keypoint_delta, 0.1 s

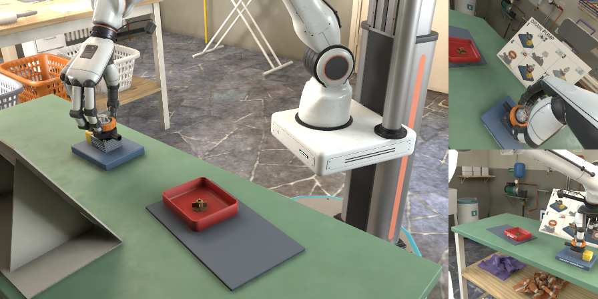R -311 479 1062, 2 100 0, -41 1 -91, 49, tips 21 31 176, 34 102 177, 8 101 177, -14 58 86, -30 57 78. Camera 1355, -1 47 88, 100 2 0

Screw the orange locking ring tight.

R503499500503501478489499521t503527494i499487497m500488496r499501497l500501498
